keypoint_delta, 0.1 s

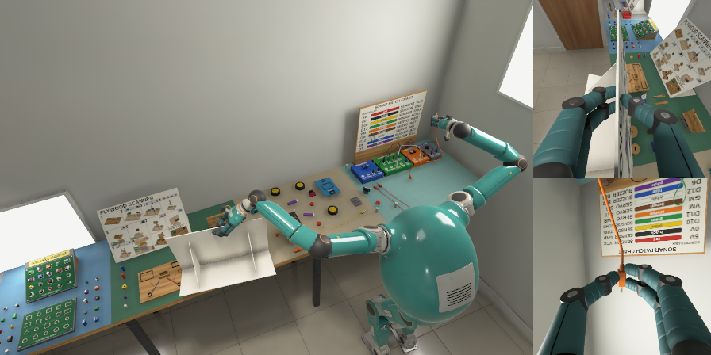R 803 1017 1542, -5 31 95, -100 3 -6, 5, tips 0 -12 145, 12 11 145, -12 10 146. L -300 1088 931, -78 62 -11, -16 -2 99, 0, tips 0 5 145, 12 -11 145, -12 -6 145. Base. Camera 2305, -6 66 75, 100 8 0

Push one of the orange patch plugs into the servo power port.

R530528482486544481496543480t500528484i500473484m500476487 L500500500499499500499499500t500474483i500521489m500527483 B500500500
